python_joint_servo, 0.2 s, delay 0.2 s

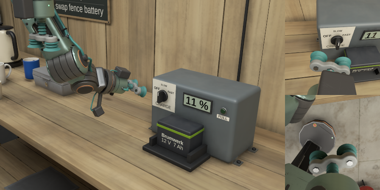R joints 151 -9 60 77 63 -67 124, 456 57 370, 0 0 -100, 79 -61 0, 40. L joints 132 -3 11 110 53 31 35, 651 330 189, 78 53 -34, 50 -85 -18, 40. Torso joints 670. Camera 621 -578 510, 4 93 -35, 100 -4 1
right.servo_j([2.637, -0.166, 1.040, 1.351, 1.097, -1.178, 2.173])
right.gripper.move(0.040)
left.servo_j([2.311, -0.060, 0.187, 1.916, 0.923, 0.542, 0.607])
left.gripper.move(0.040)
torso.move(0.670)

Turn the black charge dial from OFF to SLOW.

right.servo_j([2.638, -0.167, 1.039, 1.350, 1.097, -1.178, 2.172])
left.servo_j([2.580, 0.253, 0.197, 2.061, 0.544, 0.441, 0.325])
